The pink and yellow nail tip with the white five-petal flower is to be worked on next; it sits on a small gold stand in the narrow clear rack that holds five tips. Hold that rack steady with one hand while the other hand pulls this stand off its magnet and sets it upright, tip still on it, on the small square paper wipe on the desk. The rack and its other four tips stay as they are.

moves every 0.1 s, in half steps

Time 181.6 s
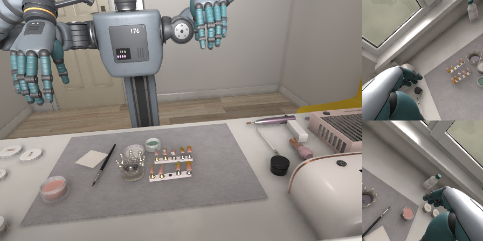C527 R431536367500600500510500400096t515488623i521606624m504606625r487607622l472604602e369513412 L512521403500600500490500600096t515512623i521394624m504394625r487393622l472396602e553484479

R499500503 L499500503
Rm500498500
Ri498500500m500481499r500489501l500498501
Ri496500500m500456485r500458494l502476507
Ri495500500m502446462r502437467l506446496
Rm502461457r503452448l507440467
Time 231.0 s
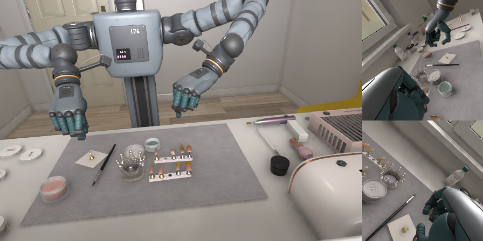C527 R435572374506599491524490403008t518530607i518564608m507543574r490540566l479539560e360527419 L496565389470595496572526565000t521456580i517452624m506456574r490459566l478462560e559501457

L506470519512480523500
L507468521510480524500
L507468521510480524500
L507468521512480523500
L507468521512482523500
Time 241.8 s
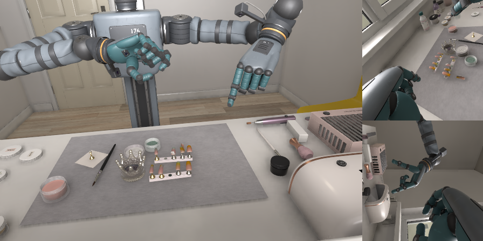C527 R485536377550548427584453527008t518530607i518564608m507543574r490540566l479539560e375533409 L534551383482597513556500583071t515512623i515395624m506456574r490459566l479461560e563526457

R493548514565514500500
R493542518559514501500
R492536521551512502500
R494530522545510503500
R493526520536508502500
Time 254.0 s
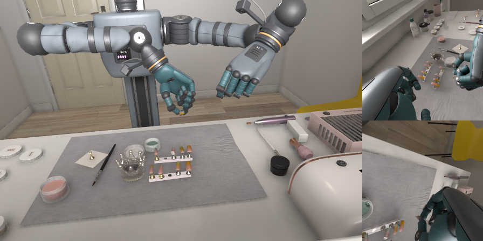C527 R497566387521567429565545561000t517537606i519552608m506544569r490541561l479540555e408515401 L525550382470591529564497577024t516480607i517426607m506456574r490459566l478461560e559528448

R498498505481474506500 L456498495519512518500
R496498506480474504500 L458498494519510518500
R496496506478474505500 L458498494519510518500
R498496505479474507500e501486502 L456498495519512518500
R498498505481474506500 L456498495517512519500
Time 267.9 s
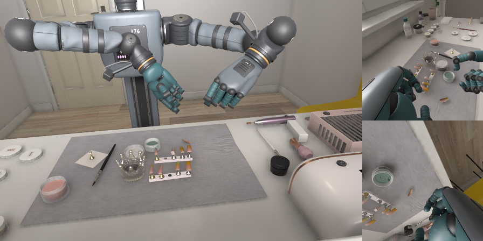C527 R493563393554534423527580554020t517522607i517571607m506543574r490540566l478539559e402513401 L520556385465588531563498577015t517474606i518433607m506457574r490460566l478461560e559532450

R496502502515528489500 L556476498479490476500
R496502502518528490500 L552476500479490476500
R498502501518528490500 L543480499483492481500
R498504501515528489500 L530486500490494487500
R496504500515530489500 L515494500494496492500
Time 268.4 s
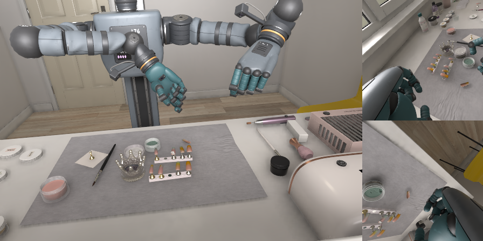C527 R492564393536542417549567555020t517522607i517571607m506543574r490540566l478539559e404517401 L534551383480597514556500583015t517474606i518433607m506457574r490460566l478461560e562529456

R496502500517528488500 L501496502
R496502502517528488500
R496504500516528491500
R498504501516528491500
R498504501517528488500
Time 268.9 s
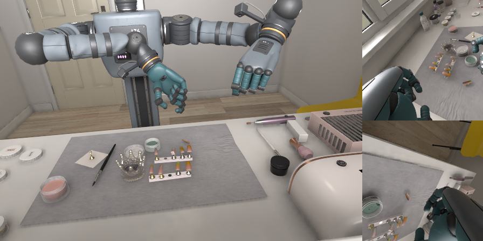C527 R491566392518553417570553548020t517522607i517571607m506543574r490540566l478539559e406521400 L534551383482598512556500583015t517474606i518433607m506457574r490460566l478461560e562528457

R496504502517528488500
R496504500515528489500
R497504499515528489500
R497504499515528489500
R498504501516528491500
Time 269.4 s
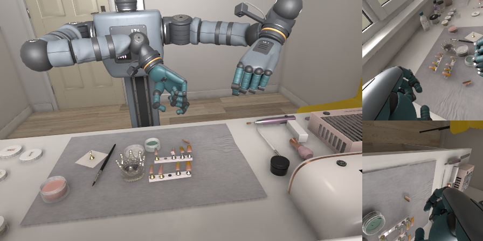C527 R490567392502564423586538534020t517522607i517571607m506543574r490540566l478539559e407525400 L534551383482598512556500583015t517474606i518433607m506457574r490460566l478461560e562528457

R498506501518528490500
R497506499517528488500
R497508499515528489500
R499510498515528489500
R501512497517528488500
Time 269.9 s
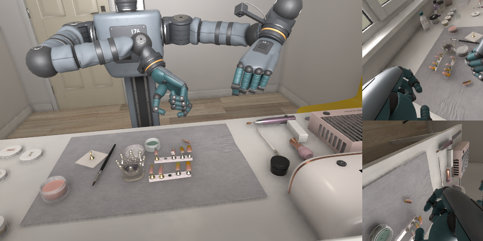C527 R490570392490576436596525514020t517522607i517571607m506543574r490540566l478539559e409530401 L534551383482597512556500583015t517474606i518433607m506457574r490460566l478461560e562528457

R501514497517528488500e510512502
R503514497516528491500
R503514497516528491500
R503514497515528489500
R502516495515528489500
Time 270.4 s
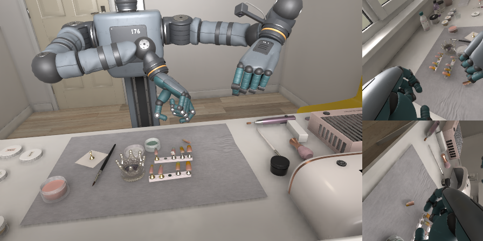C527 R491575391482586453598515491020t517522607i517571607m506543574r490540566l478539559e411534401 L534551383482597512556500583015t517474606i518433607m506457574r490460566l478461560e562528457

R502516495517528488500
R503514497517528488500
R503514497515528489500
R503516497515528489500
R503516497517528488500
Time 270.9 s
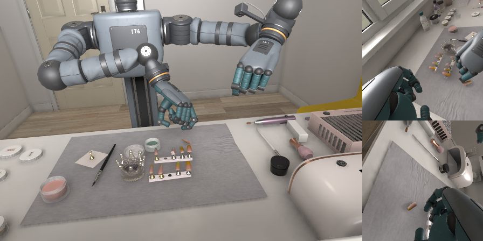C527 R492580390481594472594509466020t517522607i517571607m506543574r490540566l478539559e412540403 L534551383482597512556500583015t517474606i518433607m506457574r490460566l478461560e562528457

R503516497518528490500
R503516497516528491500
R503514497515528489500
R501512497513524490500
R499508498508514494500
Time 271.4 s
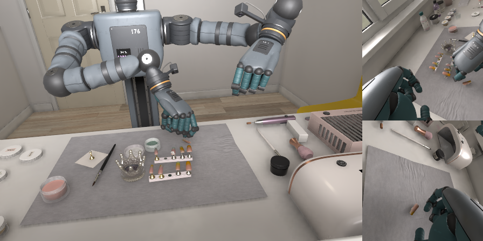C527 R493584389486599491583507444020t517522607i517571607m506543574r490540566l478539559e413545404 L534551383482597512556500583015t517474606i518433607m506457574r490460566l478461560e562528457

R498502501
hold
hold
R494506501
R490512498
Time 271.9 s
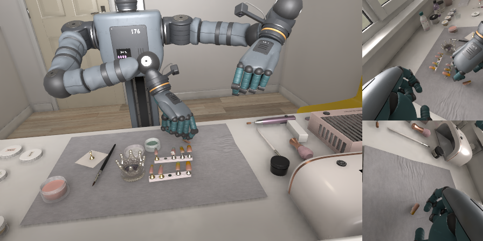C527 R493586389486599493582507443020t517522607i517571607m506543574r490540566l478539559e413546405 L534551383482597512556500583015t517474606i518433607m506457574r490460566l478461560e562528457

R493518499
R496522502
R498520501
R500514500
R502506499
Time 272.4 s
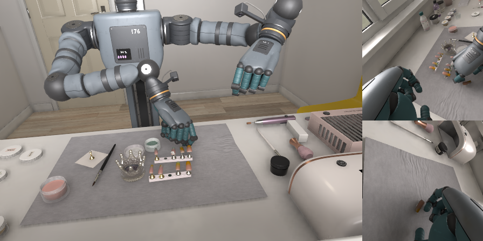C527 R493591389486599493582507443020t517522607i517571607m506543574r490540566l478539559e412548405 L534551383482597512556500583015t517474606i518433607m506457574r490460566l478461560e562528457

R504502500
R506500499
R507498501
R508498503
R508498503
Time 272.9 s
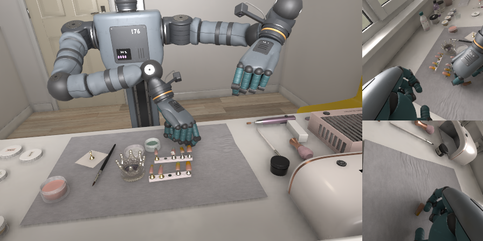C527 R495591389486599493582507443020t517522607i517571607m506543574r490540566l478539559e414548406 L534551383482597512556500583015t517474606i518433607m506457574r490460566l478461560e562528457

R508498503
R509498505
R508500508
R507500510
R505500511
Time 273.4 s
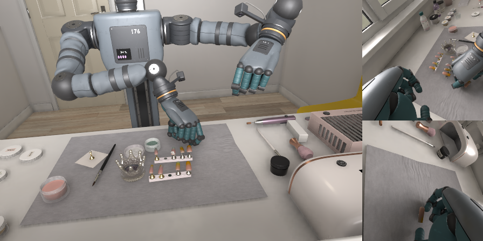C527 R498591390486599493582507443020t517522607i517571607m506543574r490540566l478539559e417548406 L534551383482597512556500583015t517474606i518433607m506457574r490460566l478461560e562528457

R503498512
R500498511
R500500511
R499500509
R499498509
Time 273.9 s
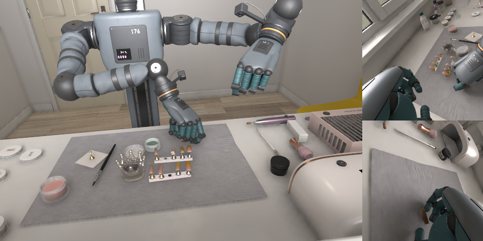C527 R498591392486599493582507443020t517522607i517571607m506543574r490540566l478539559e417549406 L534551383482597512556500583015t517474606i518433607m506457574r490460566l478461560e562528457

hold
R497500503
hold
hold
hold
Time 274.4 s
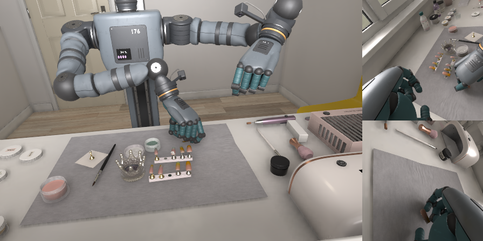C527 R498591393486599493582507443020t517522607i517571607m506543574r490540566l478539559e417549406 L534551383482597512556500583015t517474606i518433607m506457574r490460566l478461560e562528457

R499492498t500502500i500499500
R502486495t500505500i500495500
R501482497499504498500
R498484501501510497500t501503500e505486496
R497490503502520495500t500499500m500500499e506494499
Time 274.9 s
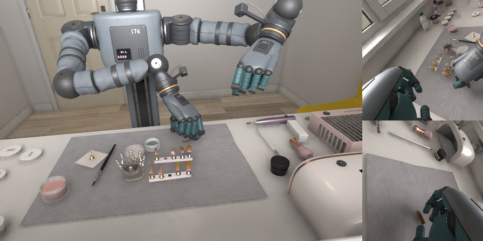C527 R499587392487599494579506439013t517527607i517567607m506543574r490540566l478539559e418547406 L534551383482597512556500583015t517474606i518433607m506457574r490460566l478461560e562528457

R497496503504528494500t500500499i500499499m500500497r500500498l501500498e508504503
R497500503506530493500t500501500i500499500m500501500r500500501l501500500e507500501
R495502504506532493500t500501500i500498500m500501500r499500500e506490498
R495500504504532494500t500501500i500500501m500500502r500500501e507486497
R497500503504530494500e509482496
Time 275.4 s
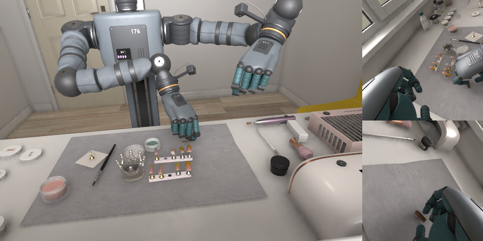C527 R498588393493600501558505419012t517528606i517566608m506543574r490540566l479539559e420546406 L534551383482597512556500583015t517474606i518433607m506457574r490460566l478461560e562528457

R497500503503530492500e511480495
R497502503504530494500e509482496
R497500503503518497500
R498498501501506497500
hold
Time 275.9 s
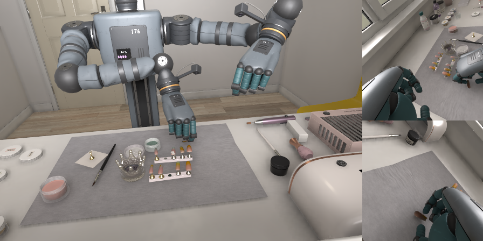C527 R498588393498600505543505410011t517528606i517566608m506543574r490540566l479539559e421542405 L534551383482597512556500583015t517474606i518433607m506457574r490460566l478461560e562528457

hold
R496502506
R495504509
R496506506
R497504503
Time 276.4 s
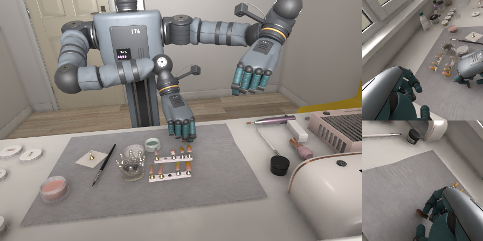C527 R498589394498600505543505410011t517528606i517566608m506543574r490540566l479539559e421543405 L534551383482597512556500583015t517474606i518433607m506457574r490460566l478461560e562528457

R498504501
hold
R500502500
R500502500
R499502498
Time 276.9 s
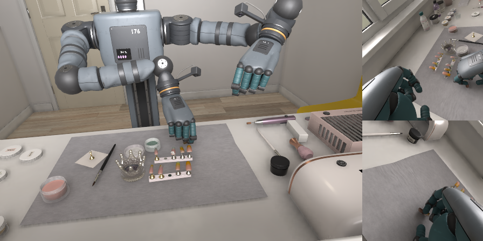C527 R498590394498600505544505410011t517528606i517566608m506543574r490540566l479539559e421543405 L534551383482597512556500583015t517474606i518433607m506457574r490460566l478461560e562528457

R499502498
R499502498
R499502498
R499502498
R499500498
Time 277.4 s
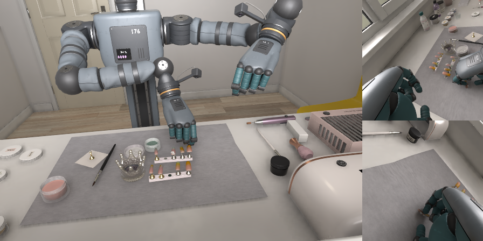C527 R499591393498600505543505410011t517528606i517566608m506543574r490540566l479539559e421544405 L534551383482597512556500583015t517474606i518433607m506457574r490460566l478461560e562528457

R501498497
R502498495
R503498492
R503498492
R502498495
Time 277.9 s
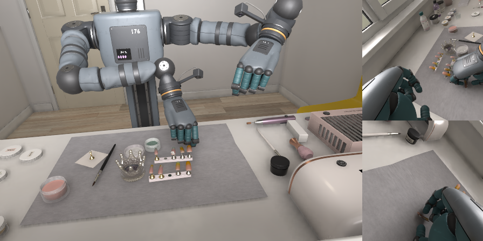C527 R500591391498600505543505410011t517528606i517566608m506543574r490540566l479539559e422543405 L534551383482597512556500583015t517474606i518433607m506457574r490460566l478461560e562528457

R500498496
hold
R500500500
hold
hold
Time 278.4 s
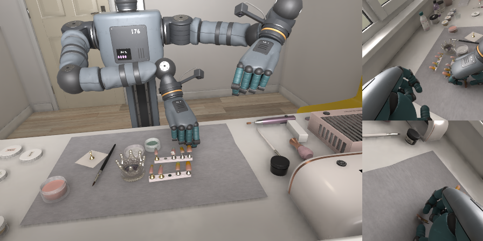C527 R500591390498600505544505410011t517528606i517566608m506543574r490540566l479539559e422543405 L534551383482597512556500583015t517474606i518433607m506457574r490460566l478461560e562528457

R496502502500498500500t500502500i500497500
R498504501500494500500t501504500i501495500
R498504501i501495500
Rt500503500i500495500
R498500501t500502500i500495500
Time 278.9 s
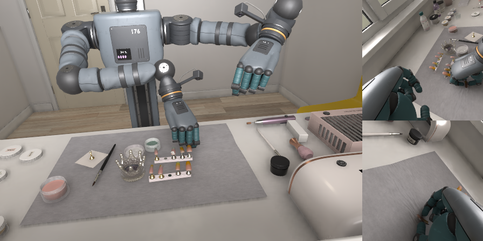C527 R500591390498600505546505411004t518533606i518560608m506543574r490540566l479539559e422544405 L534551383482597512556500583015t517474606i518433607m506457574r490460566l478461560e562528457

Rt500502500i501495500
Rt500502500i501495500
Rt500503500i501495500
Rt500503500i500495499
Rt500503500i500495499
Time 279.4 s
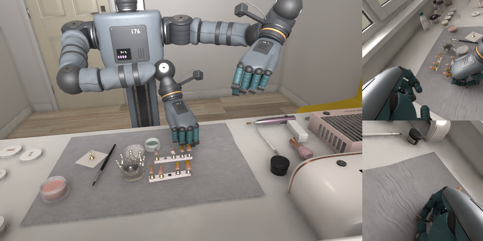C527 R500591389498600505546505411000t518536606i519553608m506543574r490540566l479539559e422544405 L534551383482597512556500583015t517474606i518433607m506457574r490460566l478461560e562528457

Rt500503500i501495499
Rt500500499i500498499
Rt500502499i500497498m500500497r500500498l500500498
Ri500496498r500500497
Rm500500497r500500497l500500497
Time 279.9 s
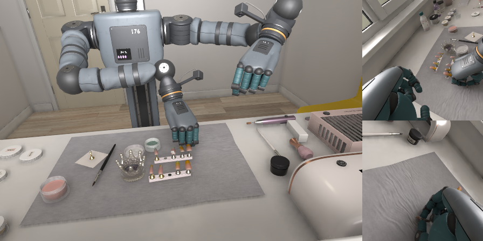C527 R500591389498600505546505411000t517537606i519552608m506543572r490540563l479539557e422544405 L534551383482597512556500583015t517474606i518433607m506457574r490460566l478461560e562528457

Rm500500497r500500498
hold
Rr500501498l500501499
hold
hold
R497488503
